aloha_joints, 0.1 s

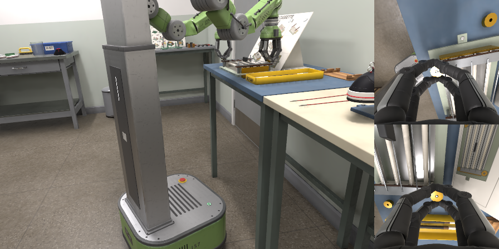R joints -13 18 20 77 114 154 145, 547 -89 888, 0 0 -100, 96 -29 0, 0, tips 19 -6 146, 18 2 144, -18 7 147, -18 -1 144. L joints -2 -10 50 75 65 -154 -147, 483 182 888, 1 0 -100, 83 -56 1, 0, tips 19 -1 144, 18 -7 146, -18 -1 144, -18 7 147. Torso joints 726. Base. Camera -446 -997 1055, 46 81 -35, 86 -51 -6
[-0.040, -0.174, 0.877, 1.312, 1.134, -2.680, -2.566, 0.00, 0.019, -0.001, 0.144, 0.018, -0.007, 0.146, -0.018, -0.001, 0.144, -0.018, 0.007, 0.147, -0.230, 0.321, 0.346, 1.345, 1.996, 2.695, 2.524, 0.00, 0.019, -0.006, 0.146, 0.018, 0.002, 0.144, -0.018, 0.007, 0.147, -0.018, -0.001, 0.144, 0.726, 0.000, 0.000, 0.000]

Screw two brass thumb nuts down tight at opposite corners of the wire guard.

[-0.040, -0.171, 0.881, 1.309, 1.146, -2.693, -2.610, 0.00, 0.018, 0.006, 0.144, 0.018, -0.005, 0.143, -0.018, -0.004, 0.144, -0.018, 0.004, 0.143, -0.229, 0.319, 0.344, 1.357, 1.987, 2.706, 2.570, 0.00, 0.018, -0.007, 0.144, 0.018, 0.005, 0.143, -0.018, 0.004, 0.143, -0.018, -0.005, 0.143, 0.727, 0.000, 0.000, 0.000]
